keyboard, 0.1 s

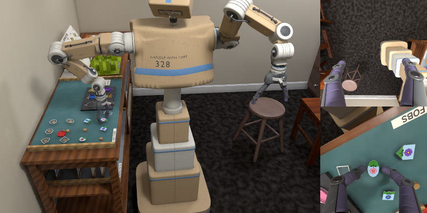R -347 1041 1348, 0 100 -1, -41 -1 -91, 36, tips 0 -27 146, 0 26 147. L 481 725 1063, 0 100 0, -99 0 -11, 126, tips 0 75 146, 0 -74 147. Base. Camera 1070, -1 58 82, 100 1 0

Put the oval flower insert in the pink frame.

-
